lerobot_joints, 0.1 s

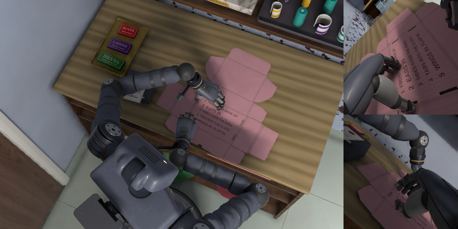R joints 59 7 -96 123 -2 -83 76, 366 161 79, 35 27 -90, 71 55 44, 20, tips 12 35 122, 21 70 125, 4 70 126, -12 70 122, -28 72 110. L joints 40 45 -43 97 77 -67 -34, 530 181 16, 2 -1 -100, -40 92 -2, 90, tips 16 6 124, 21 -99 125, 5 -99 125, -12 -99 122, -27 -98 106. Torso joints 620. Base. Camera -53 -334 1749, 23 31 -92, 74 -67 -4
{"right_j1.pos": 59.0, "right_j2.pos": 7.0, "right_j3.pos": -95.7, "right_j4.pos": 123.2, "right_j5.pos": -2.1, "right_j6.pos": -83.3, "right_j7.pos": 76.3, "right_grip.pos": 21, "right_thumb_x.pos": 12.5, "right_thumb_y.pos": 34.7, "right_thumb_z.pos": 121.8, "right_index_x.pos": 20.9, "right_index_y.pos": 69.8, "right_index_z.pos": 125.0, "right_middle_x.pos": 4.1, "right_middle_y.pos": 69.7, "right_middle_z.pos": 125.7, "right_ring_x.pos": -12.2, "right_ring_y.pos": 70.1, "right_ring_z.pos": 121.6, "right_little_x.pos": -27.8, "right_little_y.pos": 72.5, "right_little_z.pos": 109.6, "left_j1.pos": 40.1, "left_j2.pos": 44.6, "left_j3.pos": -42.6, "left_j4.pos": 97.1, "left_j5.pos": 77.0, "left_j6.pos": -67.5, "left_j7.pos": -33.7, "left_grip.pos": 94, "left_thumb_x.pos": 15.7, "left_thumb_y.pos": 6.4, "left_thumb_z.pos": 124.2, "left_index_x.pos": 21.0, "left_index_y.pos": -98.8, "left_index_z.pos": 125.1, "left_middle_x.pos": 4.8, "left_middle_y.pos": -99.4, "left_middle_z.pos": 124.7, "left_ring_x.pos": -12.4, "left_ring_y.pos": -99.1, "left_ring_z.pos": 121.6, "left_little_x.pos": -27.3, "left_little_y.pos": -97.6, "left_little_z.pos": 105.8, "t1.pos": 620.4, "forward.pos": 0.0, "left.pos": 0.0, "turn_left.pos": 0.0}

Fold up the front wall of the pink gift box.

{"right_j1.pos": 55.6, "right_j2.pos": 7.8, "right_j3.pos": -100.9, "right_j4.pos": 122.2, "right_j5.pos": -8.3, "right_j6.pos": -82.2, "right_j7.pos": 79.3, "right_grip.pos": 32, "right_thumb_x.pos": 15.3, "right_thumb_y.pos": 24.4, "right_thumb_z.pos": 124.3, "right_index_x.pos": 20.9, "right_index_y.pos": 69.9, "right_index_z.pos": 125.0, "right_middle_x.pos": 3.3, "right_middle_y.pos": 70.2, "right_middle_z.pos": 125.3, "right_ring_x.pos": -12.2, "right_ring_y.pos": 70.1, "right_ring_z.pos": 121.7, "right_little_x.pos": -27.7, "right_little_y.pos": 72.5, "right_little_z.pos": 109.6, "left_j1.pos": 38.7, "left_j2.pos": 43.8, "left_j3.pos": -43.4, "left_j4.pos": 94.6, "left_j5.pos": 77.1, "left_j6.pos": -66.6, "left_j7.pos": -35.8, "left_grip.pos": 78, "left_thumb_x.pos": 18.3, "left_thumb_y.pos": -9.6, "left_thumb_z.pos": 127.1, "left_index_x.pos": 21.0, "left_index_y.pos": -98.7, "left_index_z.pos": 125.5, "left_middle_x.pos": 5.5, "left_middle_y.pos": -92.4, "left_middle_z.pos": 127.6, "left_ring_x.pos": -12.5, "left_ring_y.pos": -98.9, "left_ring_z.pos": 121.6, "left_little_x.pos": -28.1, "left_little_y.pos": -98.6, "left_little_z.pos": 105.2, "t1.pos": 619.9, "forward.pos": -0.1, "left.pos": 0.0, "turn_left.pos": 0.0}
